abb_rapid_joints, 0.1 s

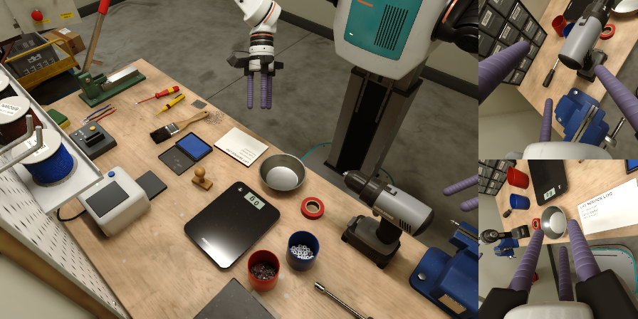R joints 117 65 64 139 54 54 45, 517 -101 184, 50 44 -74, 48 -86 -19, 46. L joints 152 117 48 121 79 75 -67, 541 432 244, 68 -48 -56, -70 -64 -30, 116. Torso joints 779. Camera 1033 357 771, -43 -47 -77, -70 71 -4
T_ROB_R: MoveAbsJ [116.8,65.0,63.6,139.4,54.3,53.6,45.3], vmax, fine, tool0;
T_ROB_R: g_MoveTo 46.3;
T_ROB_L: MoveAbsJ [151.6,117.0,48.4,120.7,78.6,75.5,-67.4], vmax, fine, tool0;
T_ROB_L: g_MoveTo 116.0;
Set_torso [778.9];

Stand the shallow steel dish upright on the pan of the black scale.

T_ROB_R: MoveAbsJ [112.2,55.7,64.6,138.6,47.7,58.3,60.2], vmax, fine, tool0;
T_ROB_L: MoveAbsJ [151.6,117.0,48.4,120.7,78.7,75.5,-67.5], vmax, fine, tool0;
